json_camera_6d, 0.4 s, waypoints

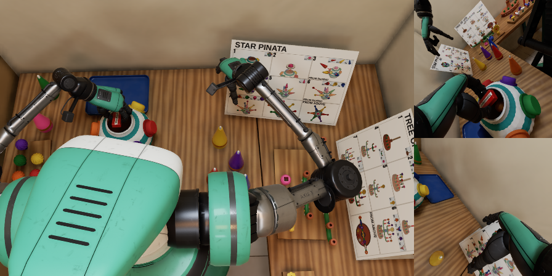R 63 -161 1161, 1 38 92, -36 -86 36, 96, tips 15 -12 123, 23 106 124, 6 106 125, -10 40 66, -21 39 60. L -287 -66 1216, 0 39 92, -100 -5 2, 24, tips 16 -26 125, 24 -66 125, 6 -64 126, -10 -43 56, -22 -42 51. Base. Camera 1312, 0 -38 -92
{"right": {"position": [0.063, -0.161, 1.161], "rotation": [-0.932, 0.338, -0.130, -0.362, -0.860, 0.361], "gripper": 0.096, "thumb": [0.015, -0.012, 0.123], "index": [0.023, 0.106, 0.124], "middle": [0.006, 0.106, 0.125], "ring": [-0.010, 0.040, 0.066], "little": [-0.021, 0.039, 0.060]}, "left": {"position": [-0.287, -0.066, 1.216], "rotation": [-0.053, 0.921, -0.385, -0.999, -0.050, 0.018], "gripper": 0.024, "thumb": [0.016, -0.026, 0.125], "index": [0.024, -0.066, 0.125], "middle": [0.006, -0.064, 0.126], "ring": [-0.010, -0.043, 0.056], "little": [-0.022, -0.042, 0.051]}, "base": [0.000, 0.000, 0.000]}

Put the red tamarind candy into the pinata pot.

{"right": {"position": [0.063, -0.161, 1.161], "rotation": [-0.932, 0.338, -0.130, -0.362, -0.860, 0.361], "gripper": 0.096, "thumb": [0.015, -0.012, 0.123], "index": [0.023, 0.106, 0.124], "middle": [0.006, 0.106, 0.125], "ring": [-0.010, 0.041, 0.066], "little": [-0.021, 0.039, 0.060]}, "left": {"position": [-0.286, -0.066, 1.221], "rotation": [-0.054, 0.921, -0.385, -0.999, -0.051, 0.018], "gripper": 0.009, "thumb": [0.017, -0.036, 0.122], "index": [0.023, -0.060, 0.124], "middle": [0.006, -0.059, 0.124], "ring": [-0.011, -0.043, 0.056], "little": [-0.021, -0.041, 0.052]}, "base": [0.000, 0.000, 0.000]}
